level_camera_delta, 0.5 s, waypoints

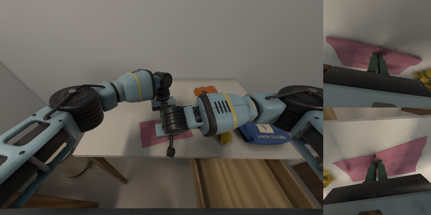R 28 449 263, -5 94 34, -99 1 -17, 8. L 12 451 345, 6 94 -33, 98 1 18, 5. Base. Head 0 46. Camera 1293, 0 72 70, 100 0 0

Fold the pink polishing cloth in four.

R499465499500500500497 L500466499500500500495 B500500500 E500500
